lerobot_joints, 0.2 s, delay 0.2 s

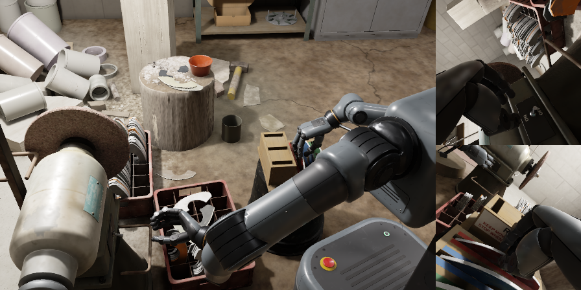R joints 19 42 -47 115 57 -46 -17, 467 -6 384, 5 22 -98, 35 91 22, 7, tips 15 30 123, 24 54 125, 6 53 125, -14 43 56. L joints -1 77 -65 90 -57 -70 72, 413 542 348, 37 91 -17, -93 38 -1, 26, tips 17 -26 123, 25 -69 125, 6 -68 125, -14 -68 121. Torso joints 233. Base. Camera -305 760 1302, 66 -38 -65, -48 -88 2
{"right_j1.pos": 18.8, "right_j2.pos": 41.9, "right_j3.pos": -47.3, "right_j4.pos": 115.5, "right_j5.pos": 56.5, "right_j6.pos": -45.6, "right_j7.pos": -16.9, "right_grip.pos": 7, "right_thumb_x.pos": 15.3, "right_thumb_y.pos": 30.4, "right_thumb_z.pos": 123.1, "right_index_x.pos": 24.1, "right_index_y.pos": 53.7, "right_index_z.pos": 125.0, "right_middle_x.pos": 5.6, "right_middle_y.pos": 53.4, "right_middle_z.pos": 124.8, "right_ring_x.pos": -13.6, "right_ring_y.pos": 42.9, "right_ring_z.pos": 56.0, "left_j1.pos": -1.5, "left_j2.pos": 76.6, "left_j3.pos": -65.2, "left_j4.pos": 90.4, "left_j5.pos": -57.1, "left_j6.pos": -69.7, "left_j7.pos": 71.7, "left_grip.pos": 27, "left_thumb_x.pos": 16.9, "left_thumb_y.pos": -25.5, "left_thumb_z.pos": 123.3, "left_index_x.pos": 25.5, "left_index_y.pos": -68.5, "left_index_z.pos": 125.1, "left_middle_x.pos": 5.6, "left_middle_y.pos": -67.8, "left_middle_z.pos": 124.6, "left_ring_x.pos": -14.5, "left_ring_y.pos": -67.9, "left_ring_z.pos": 120.9, "t1.pos": 232.9, "forward.pos": 0.0, "left.pos": 0.0, "turn_left.pos": 0.0}

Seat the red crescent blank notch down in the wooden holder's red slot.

{"right_j1.pos": 20.5, "right_j2.pos": 49.8, "right_j3.pos": -40.5, "right_j4.pos": 125.5, "right_j5.pos": 62.4, "right_j6.pos": -52.6, "right_j7.pos": -12.2, "right_grip.pos": 28, "right_thumb_x.pos": 17.0, "right_thumb_y.pos": 22.3, "right_thumb_z.pos": 123.2, "right_index_x.pos": 25.2, "right_index_y.pos": 68.2, "right_index_z.pos": 124.9, "right_middle_x.pos": 5.6, "right_middle_y.pos": 68.5, "right_middle_z.pos": 124.6, "right_ring_x.pos": -13.6, "right_ring_y.pos": 39.9, "right_ring_z.pos": 62.0, "left_j1.pos": -1.4, "left_j2.pos": 76.6, "left_j3.pos": -65.2, "left_j4.pos": 90.4, "left_j5.pos": -57.0, "left_j6.pos": -69.7, "left_j7.pos": 71.7, "left_grip.pos": 27, "left_thumb_x.pos": 16.9, "left_thumb_y.pos": -25.6, "left_thumb_z.pos": 123.3, "left_index_x.pos": 25.4, "left_index_y.pos": -68.5, "left_index_z.pos": 125.1, "left_middle_x.pos": 5.6, "left_middle_y.pos": -68.0, "left_middle_z.pos": 124.6, "left_ring_x.pos": -14.8, "left_ring_y.pos": -68.0, "left_ring_z.pos": 121.0, "t1.pos": 232.9, "forward.pos": 0.0, "left.pos": 0.0, "turn_left.pos": 0.0}
